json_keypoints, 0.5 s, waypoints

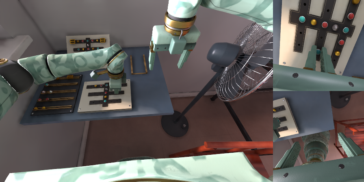R 421 -127 242, 0 0 -100, 0 -100 0, 90. L 471 72 40, 1 12 -99, 100 0 1, 11. Base. Camera 148 -5 505, 55 -4 -83, -8 -100 0
{"right": {"points": [421.6, -127.2, 362.2, 421.3, -72.6, 242.1, 421.3, -182.4, 242.3]}, "left": {"points": [470.3, 57.6, 158.8, 486.7, 72.1, 39.8, 455.5, 72.1, 39.6]}, "base": [0.0, 0.0, 0.000]}

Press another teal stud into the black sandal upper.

{"right": {"points": [421.4, -127.2, 362.3, 421.1, -72.5, 242.1, 421.1, -182.4, 242.4]}, "left": {"points": [471.9, 58.6, 147.5, 482.8, 73.2, 28.5, 462.6, 73.2, 28.3]}, "base": [0.0, 0.2, 0.000]}
